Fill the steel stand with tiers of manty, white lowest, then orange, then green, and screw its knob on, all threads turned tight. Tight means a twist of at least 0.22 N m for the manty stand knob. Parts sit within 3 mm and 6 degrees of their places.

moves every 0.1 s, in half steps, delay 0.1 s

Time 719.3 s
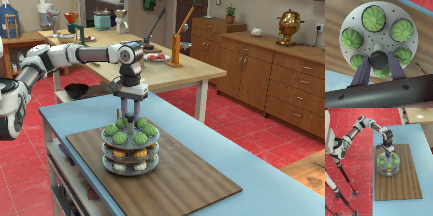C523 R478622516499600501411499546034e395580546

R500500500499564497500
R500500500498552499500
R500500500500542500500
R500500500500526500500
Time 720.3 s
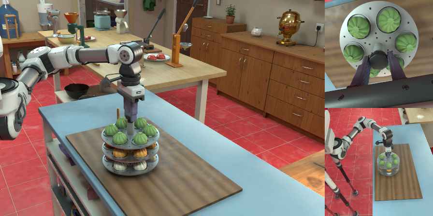C523 R478622516500600500443500582034e395582546

hold
hold
hold
R500494500e499490497
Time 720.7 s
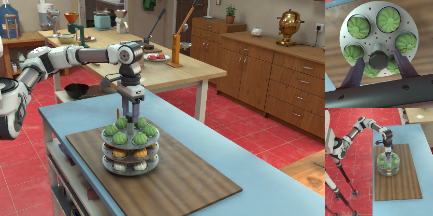C523 R478622516500600500444500583060e395582546

R500466500e493452488
R500432500e493432481
R499398502e501434479
R499384502e509442479
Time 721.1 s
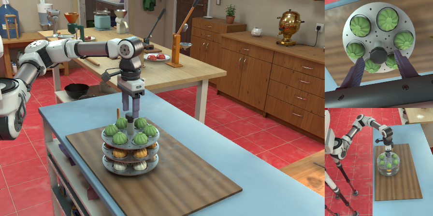C523 R478615516500600500444500583060e394574544

R502396501e510450480
R500422500
R500458500
hold
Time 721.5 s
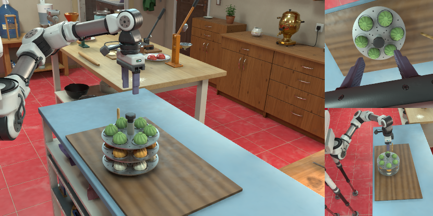C523 R478594516500600500444500583060e396564540

hold
hold
hold
hold
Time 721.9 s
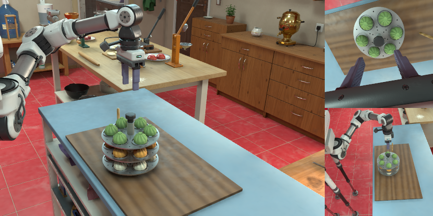C523 R478592516500600500444500583060e396563540

hold
hold
hold
hold
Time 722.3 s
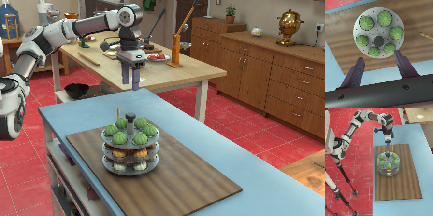C523 R478592516500600500444500583060e396563540

done
